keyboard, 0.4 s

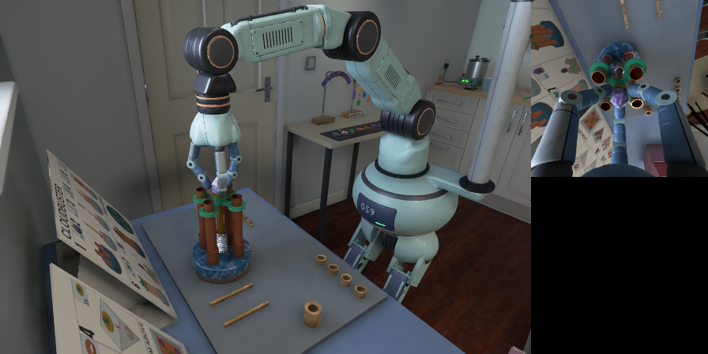R -92 293 585, 0 100 0, 98 0 -20, 26, tips 0 -21 147, 18 11 146, -18 11 146. Base. Camera 509, 1 43 90, 100 -1 0

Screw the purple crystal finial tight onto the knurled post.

> r1 x23 thumb 0 12 -5 index -13 -8 -6 middle 14 -8 -7
